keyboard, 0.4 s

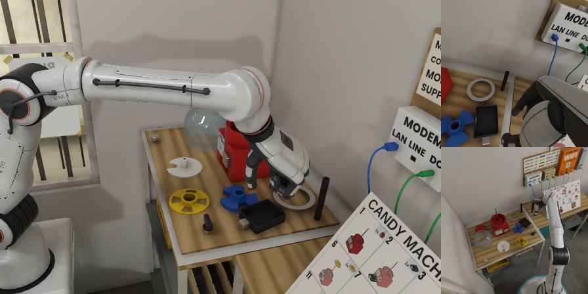R 134 524 724, -18 95 25, 98 17 4, 25, tips 21 34 176, 22 99 178, 9 62 105, -14 57 94, -30 55 84. Base. Camera 701, 3 51 86, 100 -5 0

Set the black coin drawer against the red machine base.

> a8 f43 w3 i1 q15 l6 x1
